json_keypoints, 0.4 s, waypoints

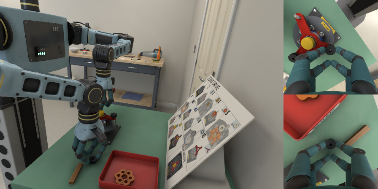R 409 -193 18, 0 0 -100, -56 -83 0, 20, tips 19 -18 131, 19 18 131, -19 7 127, -19 -7 127. L 347 25 97, -1 0 -100, -76 65 1, 21, tips 19 18 131, 19 -19 131, -19 -7 127, -19 7 127. Base. Camera 647 -584 403, -20 92 -34, 97 24 9
{"right": {"points": [409.1, -193.5, 137.7, 420.6, -176.3, 17.8, 397.9, -209.6, 17.6], "thumb": [18.8, -18.2, 130.8], "index": [18.6, 18.3, 130.9], "middle": [-18.6, 6.7, 127.5], "ring": [-18.6, -7.1, 127.4]}, "left": {"points": [348.4, 24.6, 217.0, 331.8, 38.0, 97.1, 362.9, 11.3, 96.9], "thumb": [19.4, 17.9, 130.9], "index": [18.6, -19.4, 131.0], "middle": [-18.6, -6.9, 126.9], "ring": [-18.6, 6.8, 127.1]}, "base": [0.0, 0.0, 0.000]}

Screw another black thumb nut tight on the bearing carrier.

{"right": {"points": [409.2, -192.7, 137.9, 416.4, -181.6, 17.9, 402.0, -202.7, 17.8], "thumb": [18.8, -9.5, 128.0], "index": [18.6, 5.9, 126.6], "middle": [-18.6, 4.5, 126.7], "ring": [-18.6, -4.9, 126.6]}, "left": {"points": [332.4, 30.2, 216.9, 307.6, 25.6, 97.0, 356.0, 35.3, 96.8], "thumb": [19.4, 22.4, 130.3], "index": [18.6, -21.9, 130.0], "middle": [-18.6, -12.0, 127.4], "ring": [-18.6, 11.9, 127.6]}, "base": [0.1, 0.0, 0.000]}
